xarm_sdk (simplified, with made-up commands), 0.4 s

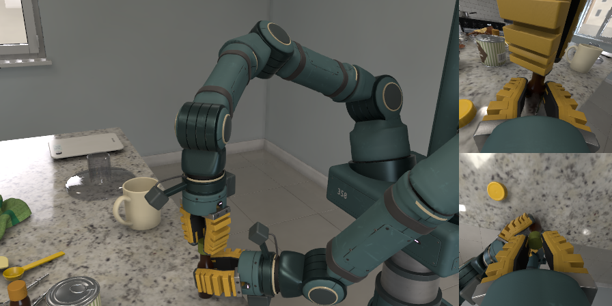R 629 72 110, 0 0 -100, 36 -93 0, 17. L 627 73 50, 76 -64 -14, -65 -76 0, 24. Camera 851 638 500, -40 -84 -36, -91 42 1
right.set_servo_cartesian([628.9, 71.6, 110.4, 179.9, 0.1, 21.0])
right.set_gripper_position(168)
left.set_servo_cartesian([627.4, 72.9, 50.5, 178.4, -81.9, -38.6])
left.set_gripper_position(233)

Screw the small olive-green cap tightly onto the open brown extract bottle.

right.set_servo_cartesian([629.5, 71.6, 104.5, 179.9, 0.1, 21.0])
right.set_gripper_position(60)
left.set_servo_cartesian([627.5, 72.9, 50.3, 178.5, -81.8, -38.8])
left.set_gripper_position(48)
